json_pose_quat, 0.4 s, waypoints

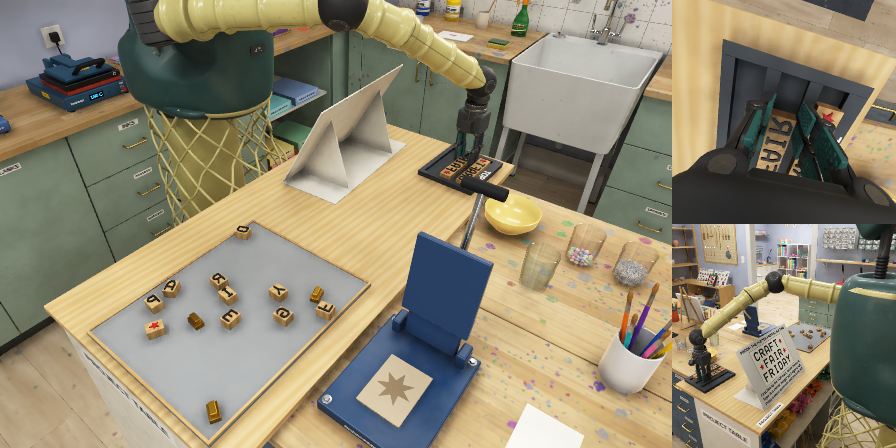R 799 256 39, 1 0 -100, 100 -9 1, 33. Base. Camera 1212 -1015 770, -46 64 -62, 81 58 0
{"arm": {"position": [0.799, 0.256, 0.039], "rotation": [0.002, 0.737, 0.676, 0.002], "gripper": 0.033}, "base": [0.000, 0.000, 0.000]}

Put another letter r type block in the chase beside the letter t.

{"arm": {"position": [0.799, 0.255, 0.038], "rotation": [0.003, 0.737, 0.676, 0.001], "gripper": 0.047}, "base": [0.000, 0.000, -0.001]}
